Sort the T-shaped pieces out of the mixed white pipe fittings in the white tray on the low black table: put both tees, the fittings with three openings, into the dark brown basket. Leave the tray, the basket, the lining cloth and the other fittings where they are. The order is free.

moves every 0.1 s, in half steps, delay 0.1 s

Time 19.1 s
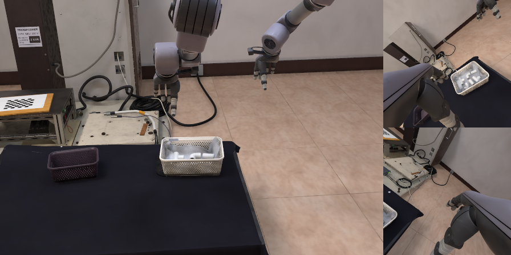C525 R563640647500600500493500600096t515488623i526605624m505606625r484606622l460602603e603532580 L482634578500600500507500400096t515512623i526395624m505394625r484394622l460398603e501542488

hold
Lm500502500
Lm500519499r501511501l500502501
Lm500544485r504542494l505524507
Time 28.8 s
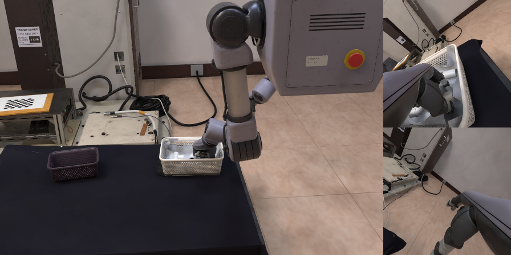C525 R560692690498596527494473596096t515488623i526605624m505606625r484606622l460602603e603608596 L511716627499600500535500406010t514472625i522436626m505457573r489460565l473462558e533643528

L499492508t503484496i499515495m500500497r500500497
L497480518t502490498i499509498m500500497r500500497l500500498
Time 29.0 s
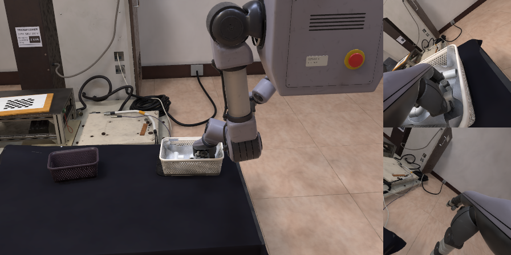C525 R560692690498596527494473596096t515488623i526605624m505606625r484606622l460602603e603608596 L511716627499600500535500406010t513471625i522437626m505456571r489460563l473462556e533643528

R500500500 L496460520t503490498i499509497m500500497l500499498
L495442513
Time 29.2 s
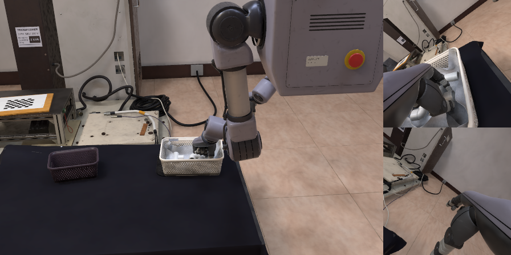C525 R560692690498596527494473596096t515488623i526605624m505606625r484606622l460602603e603608596 L511713629499600500535500406010t513471625i522436626m505456569r489460561l473462555e533643529

L486424503r500498499
L477418498
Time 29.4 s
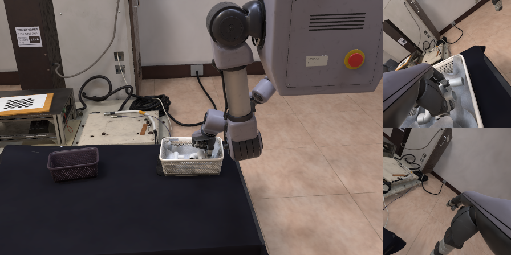C525 R560692691498596527494473596096t515488623i526605624m505606625r484606622l460602603e603609595 L510706630500600500535500406010t513471625i522437626m505456568r489460560l473462554e534643529

L475432497498500499500
L478448500
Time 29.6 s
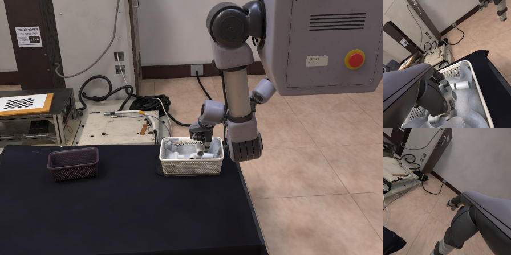C525 R560692690498596527494473596096t515488623i526605624m505606625r484606622l460602603e603609595 L507696629500600500535500406010t513471625i522437626m505456568r488458560l473462554e533643528

L489476502
L497494501
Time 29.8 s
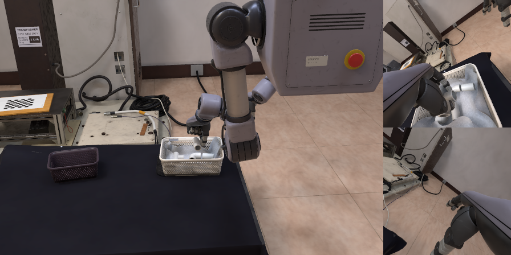C525 R560692690498596527494473596096t515488623i526605624m505606625r484606622l460602603e603609595 L505693630500600500535500406010t513471625i522437626m505456568r488458560l473462554e532643528

hold
hold
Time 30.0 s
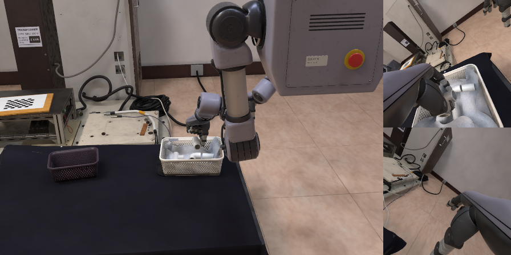C525 R560692690498596527494473596096t515488623i526605624m505606625r484606622l460602603e603609595 L505692630500600500535500406010t513471625i522437626m505456568r488458560l473462554e532643528

hold
hold
